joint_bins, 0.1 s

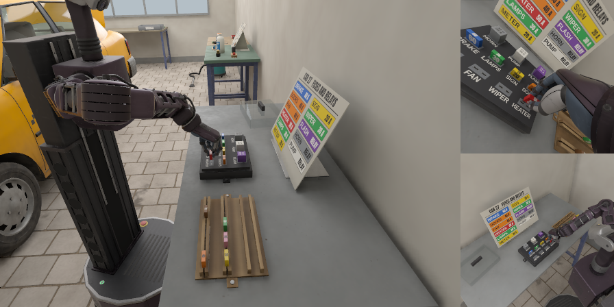R joints 106 36 -116 129 50 -64 91, 445 -39 79, 0 0 -100, 96 28 0, 4, tips 12 30 105, 20 46 105, 5 47 105, -8 36 48, -18 35 43. Torso joints 619. Base. Camera 698 -754 526, -22 83 -51, 97 24 -2

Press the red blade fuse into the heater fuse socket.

128 128 128 128 128 128 128 0 128 128 128 128 128 128 128 128 128 128 128 128 128 128 128 128 128 128 128
